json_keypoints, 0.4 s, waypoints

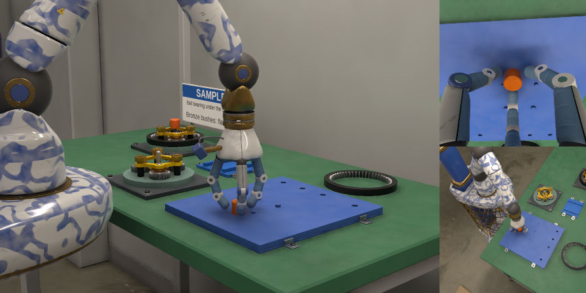R 414 -161 856, 0 -1 -100, 57 82 0, 40, tips 0 -28 147, 24 14 147, -24 14 147. Base. Camera -350 -1003 1223, 63 74 -22, 76 -65 0
{"arm": {"points": [413.1, -160.4, 976.2, 396.5, -185.5, 856.3, 430.6, -136.7, 856.2], "thumb": [0.0, -27.5, 146.9], "index": [24.4, 14.1, 146.6], "middle": [-23.8, 13.9, 146.7]}, "base": [0.0, 0.0, 0.000]}

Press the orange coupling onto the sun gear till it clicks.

{"arm": {"points": [413.2, -160.3, 976.4, 399.8, -180.9, 856.5, 427.6, -141.3, 856.4], "thumb": [0.0, -21.5, 146.9], "index": [20.4, 11.1, 146.6], "middle": [-19.8, 10.9, 146.7]}}
